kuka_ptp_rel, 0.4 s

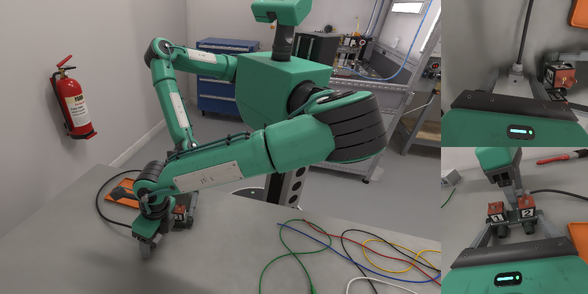R joints 107 -5 -132 98 -2 -34 -50, 581 222 21, 52 72 -46, 81 -58 0, 100. L joints -65 138 46 92 111 -56 -12, 652 292 17, 9 -10 -99, -76 -65 0, 70. Torso joints 530. Camera 699 699 547, -42 -74 -53, -88 48 3

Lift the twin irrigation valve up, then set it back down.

R: GRIP(89.5)
L: PTP_REL {A1 1.53, A2 2.16, A3 0.03, A4 -1.73, A5 2.02, A6 -5.11, A7 -0.30}
